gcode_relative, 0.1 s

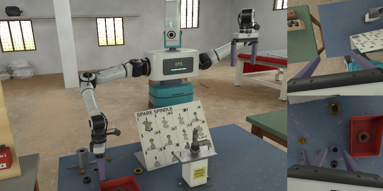R 409 -538 39, 0 0 -100, 98 -22 0, 65. L 342 300 478, 0 0 -100, 0 -100 0, 128. Base. Camera 1348 -641 689, -91 31 -29, 33 94 -4

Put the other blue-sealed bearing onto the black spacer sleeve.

T1 G91 G1 X-0.1 Y0.1 Z-6.5
